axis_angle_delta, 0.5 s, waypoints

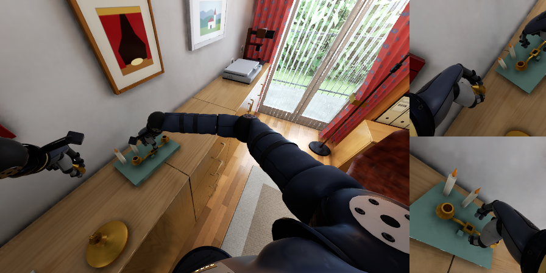R 642 39 77, 1 0 -100, 86 51 1, 50, tips 15 14 124, 23 79 125, 6 80 126, -10 40 66, -21 39 59. L 510 248 200, 0 0 -100, -98 -20 0, 19, tips 15 -28 124, 24 -62 126, 6 -62 125, -10 -43 56, -22 -41 51. Base. Camera 144 -31 585, 64 -28 -72, -39 -92 1

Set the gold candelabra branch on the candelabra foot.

right position: 0.0 -0.1 -3.8; rotation: 0.01 0.02 -1.00 1.5; gripper: 0.8; thumb: 0.0 1.5 0.0; index: 0.0 -1.8 0.0; middle: 0.0 -1.8 0.0; little: 0.0 0.0 0.0
left position: 0.0 0.0 0.0; gripper: 0.4; thumb: 0.1 -1.2 -0.3; index: -0.1 0.7 -0.2; middle: 0.0 0.5 -0.2; ring: 0.0 0.0 0.0; little: 0.1 0.1 0.0
base: 0.0 0.0 0.0
